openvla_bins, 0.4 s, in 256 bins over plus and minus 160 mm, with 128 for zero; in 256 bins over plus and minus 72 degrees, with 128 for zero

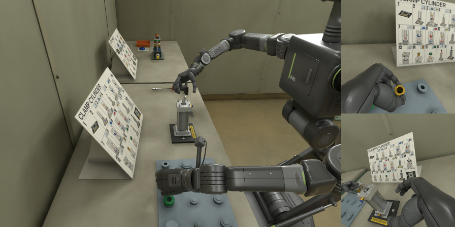R 77 -112 1073, 6 89 -44, -100 3 -8, 60, tips 15 10 125, 24 84 125, 7 85 125, -9 40 66, -21 39 59. L -11 212 745, -7 28 96, 100 -4 9, 11, tips 15 -28 124, 15 -65 126, 6 -44 70, -10 -40 62, -21 -39 55. Base. Camera 614, 2 -85 -53

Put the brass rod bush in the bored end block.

128 128 128 128 128 128 159 128 128 128 128 128 128 128 128 128 128 128 128 128 128 128 128 111 118 128 128 128 0 128 128 128 128 128 128 128 128 125 128 127 125 127 128 126 128 128 128
